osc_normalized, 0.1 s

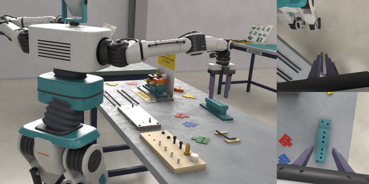R 512 -560 91, 0 0 -100, 68 -73 0, 74. L 330 280 152, 0 0 -100, -17 98 0, 17. Base. Camera -1083 -873 546, 87 41 -28, 44 -89 5

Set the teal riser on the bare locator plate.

[0.014, 0.022, -0.094, 0.000, 0.000, 0.014, -0.15, 0.000, 0.000, 0.000, 0.000, 0.000, 0.000, 0.74, 0.000, 0.000, 0.000]
